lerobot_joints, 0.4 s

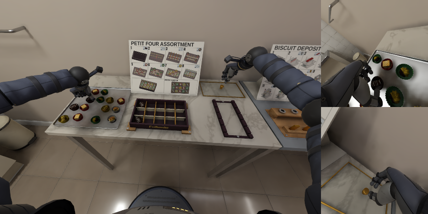R joints 84 42 -78 54 72 -58 16, 741 -377 77, 1 0 -100, 100 -3 1, 14, tips 15 32 124, 24 62 125, 7 61 125, -10 40 66, -21 39 59. L joints 94 58 -105 89 54 -80 97, 599 441 27, 0 0 -100, -52 -85 0, 29, tips 16 -16 107, 16 -77 107, 6 -44 74, -10 -40 66, -21 -39 59. Torso joints 626. Base. Head 2 48. Camera 129 3 486, 67 3 -74, 4 -100 0
{"right_j1.pos": 84.1, "right_j2.pos": 42.0, "right_j3.pos": -78.2, "right_j4.pos": 54.2, "right_j5.pos": 72.4, "right_j6.pos": -57.5, "right_j7.pos": 15.7, "right_grip.pos": 15, "right_thumb_x.pos": 15.4, "right_thumb_y.pos": 32.1, "right_thumb_z.pos": 124.2, "right_index_x.pos": 23.8, "right_index_y.pos": 61.6, "right_index_z.pos": 125.5, "right_middle_x.pos": 6.8, "right_middle_y.pos": 61.2, "right_middle_z.pos": 125.1, "right_ring_x.pos": -9.9, "right_ring_y.pos": 40.2, "right_ring_z.pos": 66.0, "right_little_x.pos": -21.2, "right_little_y.pos": 39.0, "right_little_z.pos": 59.3, "left_j1.pos": 93.9, "left_j2.pos": 58.4, "left_j3.pos": -105.1, "left_j4.pos": 89.4, "left_j5.pos": 54.4, "left_j6.pos": -80.2, "left_j7.pos": 96.6, "left_grip.pos": 30, "left_thumb_x.pos": 16.2, "left_thumb_y.pos": -16.1, "left_thumb_z.pos": 107.1, "left_index_x.pos": 16.1, "left_index_y.pos": -77.1, "left_index_z.pos": 107.0, "left_middle_x.pos": 6.2, "left_middle_y.pos": -43.5, "left_middle_z.pos": 73.8, "left_ring_x.pos": -9.6, "left_ring_y.pos": -40.2, "left_ring_z.pos": 65.6, "left_little_x.pos": -21.3, "left_little_y.pos": -39.3, "left_little_z.pos": 59.4, "t1.pos": 625.7, "forward.pos": 0.0, "left.pos": 0.0, "turn_left.pos": 0.0, "pan.pos": 2.3, "tilt.pos": 47.9}

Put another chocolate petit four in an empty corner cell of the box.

{"right_j1.pos": 84.1, "right_j2.pos": 42.0, "right_j3.pos": -78.2, "right_j4.pos": 54.2, "right_j5.pos": 72.4, "right_j6.pos": -57.5, "right_j7.pos": 15.7, "right_grip.pos": 15, "right_thumb_x.pos": 15.4, "right_thumb_y.pos": 32.0, "right_thumb_z.pos": 124.2, "right_index_x.pos": 24.4, "right_index_y.pos": 61.9, "right_index_z.pos": 125.8, "right_middle_x.pos": 6.8, "right_middle_y.pos": 61.2, "right_middle_z.pos": 125.1, "right_ring_x.pos": -9.9, "right_ring_y.pos": 40.1, "right_ring_z.pos": 65.8, "right_little_x.pos": -21.0, "right_little_y.pos": 39.0, "right_little_z.pos": 59.3, "left_j1.pos": 92.0, "left_j2.pos": 58.3, "left_j3.pos": -105.3, "left_j4.pos": 89.4, "left_j5.pos": 53.2, "left_j6.pos": -78.8, "left_j7.pos": 98.1, "left_grip.pos": 30, "left_thumb_x.pos": 16.1, "left_thumb_y.pos": -16.1, "left_thumb_z.pos": 107.1, "left_index_x.pos": 15.7, "left_index_y.pos": -77.0, "left_index_z.pos": 107.0, "left_middle_x.pos": 6.2, "left_middle_y.pos": -43.9, "left_middle_z.pos": 73.1, "left_ring_x.pos": -9.6, "left_ring_y.pos": -40.0, "left_ring_z.pos": 64.8, "left_little_x.pos": -21.5, "left_little_y.pos": -39.8, "left_little_z.pos": 59.2, "t1.pos": 625.8, "forward.pos": 0.0, "left.pos": 0.0, "turn_left.pos": 0.0, "pan.pos": 2.2, "tilt.pos": 48.0}
